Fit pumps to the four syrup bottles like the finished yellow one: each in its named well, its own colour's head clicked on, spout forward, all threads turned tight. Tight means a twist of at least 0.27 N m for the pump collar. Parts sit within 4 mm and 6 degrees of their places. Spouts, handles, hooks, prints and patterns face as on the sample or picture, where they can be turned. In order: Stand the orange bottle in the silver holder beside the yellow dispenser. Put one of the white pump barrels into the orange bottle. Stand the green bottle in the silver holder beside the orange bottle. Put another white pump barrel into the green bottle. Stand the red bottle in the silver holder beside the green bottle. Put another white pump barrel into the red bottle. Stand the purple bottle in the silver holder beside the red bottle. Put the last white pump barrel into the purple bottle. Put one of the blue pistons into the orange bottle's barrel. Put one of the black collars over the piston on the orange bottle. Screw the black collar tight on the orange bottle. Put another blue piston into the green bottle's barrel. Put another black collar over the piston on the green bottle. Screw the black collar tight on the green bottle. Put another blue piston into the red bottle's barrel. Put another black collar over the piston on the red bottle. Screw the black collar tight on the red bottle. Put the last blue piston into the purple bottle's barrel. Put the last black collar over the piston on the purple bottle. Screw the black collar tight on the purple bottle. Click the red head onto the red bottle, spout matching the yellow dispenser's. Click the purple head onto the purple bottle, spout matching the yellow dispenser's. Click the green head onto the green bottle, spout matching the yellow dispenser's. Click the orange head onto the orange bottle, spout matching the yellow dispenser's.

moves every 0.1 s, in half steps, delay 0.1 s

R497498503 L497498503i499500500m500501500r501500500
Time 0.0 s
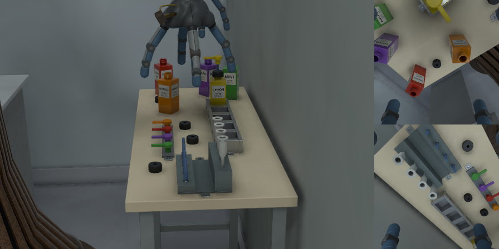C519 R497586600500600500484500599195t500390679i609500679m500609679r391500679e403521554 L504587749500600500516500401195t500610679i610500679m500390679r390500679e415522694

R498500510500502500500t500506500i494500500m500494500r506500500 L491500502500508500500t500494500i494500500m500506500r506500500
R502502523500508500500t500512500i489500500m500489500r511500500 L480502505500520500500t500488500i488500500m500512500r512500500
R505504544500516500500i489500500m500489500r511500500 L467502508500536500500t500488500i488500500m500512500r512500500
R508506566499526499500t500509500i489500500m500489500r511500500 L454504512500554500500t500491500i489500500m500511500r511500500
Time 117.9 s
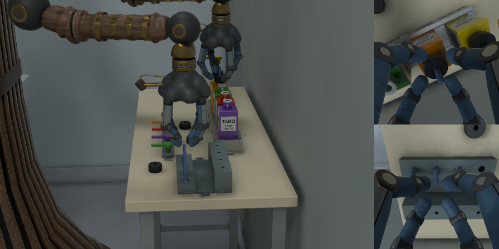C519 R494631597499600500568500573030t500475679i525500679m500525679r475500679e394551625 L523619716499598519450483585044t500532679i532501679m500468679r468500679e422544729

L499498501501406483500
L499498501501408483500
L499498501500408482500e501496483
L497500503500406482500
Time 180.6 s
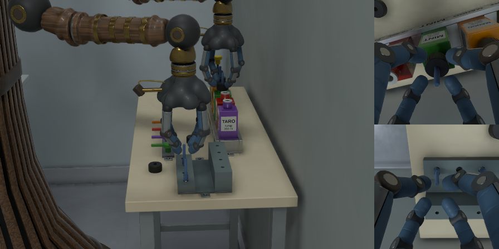C519 R494631585500600500568500573030t500476679i525500679m500525679r475500679e395551620 L524620695499600500441500581044t500532679i532500679m500468678r469500679e427542735

L497500503500406500500
L499498501501404499500
L497498500501404499500
L497498503500404500500
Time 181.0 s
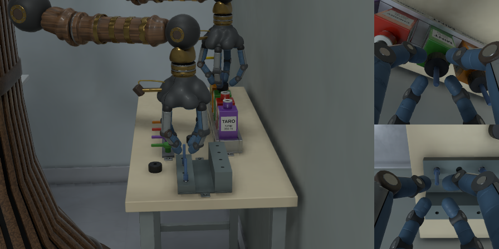C519 R494631585500600500568500573030t500476679i525500679m500525679r475500679e395551620 L524620695500600500401500512044t500532679i532500679m500468678r469500679e426543732

L497498503500404500500
L499498501500404500500
L499500501500404500500
L499498501500404500500
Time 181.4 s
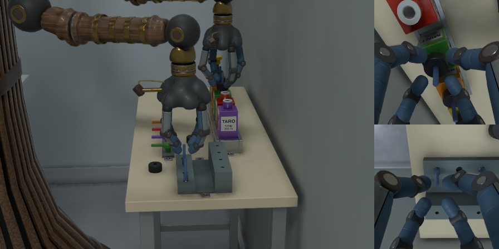C519 R493631585500600500568500573030t500476679i525500679m500525679r475500679e395551620 L524620695499600500413500450044t500532679i532500679m500468678r469500679e426543730

L497498500500404500500
L499498501500404500500
L497500503501404499500
L497500503501406499500
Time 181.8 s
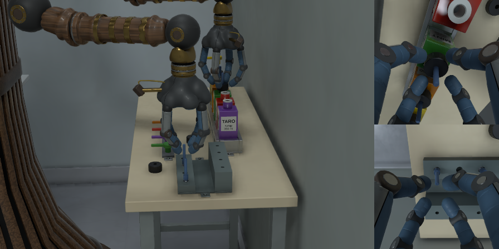C519 R494631585500600500568500573030t500476679i525500679m500525679r475500679e395551620 L524620695499600500470500405044t500532679i532500679m500468678r469500679e425543728

L499504501500406500500
L499506501500404500500
L499508501501404499500
L497508503501422499500
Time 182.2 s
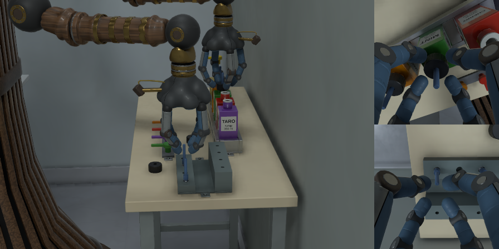C519 R494631585500600500568500573030t500476679i525500679m500525679r475500679e395551620 L524621695499600500541500409044t500532679i532500679m500468678r469500679e425542725

L497504500500462500500
L496500501500490500500
hold
hold
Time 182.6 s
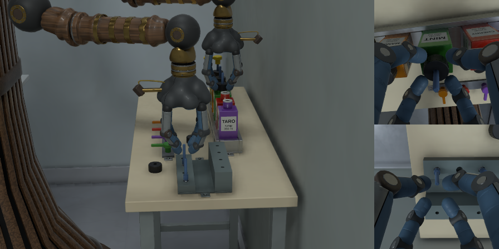C519 R494631585500600500568500573030t500476679i525500679m500525679r475500679e395551620 L524622695499600500564501423044t500532679i532500679m500468678r469500679e424542724

hold
hold
L499500501
hold
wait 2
